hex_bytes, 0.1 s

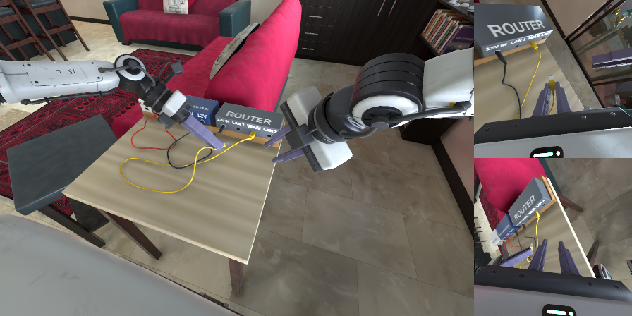R 88 328 315, -29 84 47, 45 55 -71, 29. L -56 379 385, 70 70 -16, 50 -63 -60, 14. Base. Camera 483, 0 75 66, 100 0 0

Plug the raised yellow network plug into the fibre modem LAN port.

83C8547CE76A808802C657EF7297598B880B7D5FFF800800800
